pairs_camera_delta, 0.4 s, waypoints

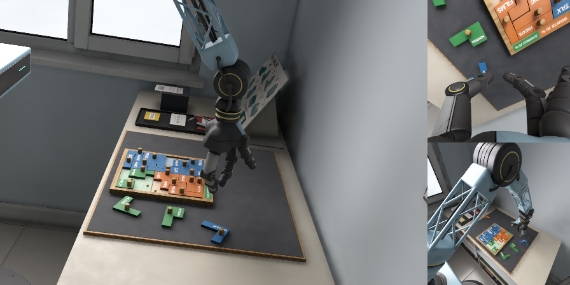R 12 100 1273, -12 89 44, 54 -31 78, 19, tips 0 -23 176, 30 124 157, 0 20 178, -30 124 158. Base. Camera 706, 15 -91 -39

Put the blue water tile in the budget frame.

position x=+29 y=+36 z=-62 rotation rx=-0.2 ry=+4.1 rz=+1.2 thumb thumb_x=+0 thumb_y=+0 thumb_z=+0 index index_x=+0 index_y=+1 index_z=+0 middle middle_x=+0 middle_y=-1 middle_z=+0 ring ring_x=+0 ring_y=+1 ring_z=-1 | base forward=+0 left=+0 turn_left=+0.0
